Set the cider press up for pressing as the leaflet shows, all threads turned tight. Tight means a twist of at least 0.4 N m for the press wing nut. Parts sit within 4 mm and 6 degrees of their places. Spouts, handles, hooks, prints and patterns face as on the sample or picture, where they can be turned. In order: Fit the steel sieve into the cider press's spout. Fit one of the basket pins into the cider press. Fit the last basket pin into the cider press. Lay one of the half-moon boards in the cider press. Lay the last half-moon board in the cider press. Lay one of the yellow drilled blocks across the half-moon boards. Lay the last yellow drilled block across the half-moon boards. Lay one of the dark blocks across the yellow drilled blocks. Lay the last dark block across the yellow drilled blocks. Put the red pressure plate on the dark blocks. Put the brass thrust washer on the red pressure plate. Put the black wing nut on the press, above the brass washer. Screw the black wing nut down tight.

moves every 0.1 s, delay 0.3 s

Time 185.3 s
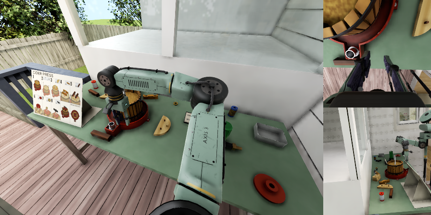C539 R456611355500600500594500465036e538553325 E522540

R552492506e535499476
R552492510500498500500e531501477
R551492512500497499500e528502478
R552491513500497499500e525503479
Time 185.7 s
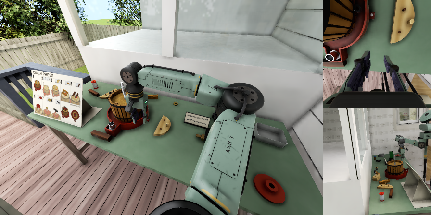C539 R478608355500600499595500470036e557553316 E522540

R550492513500498500500e521500479
R550492513499498500500e518495478
R551492514500498499500e516496480
R552491514500498499500e515500482
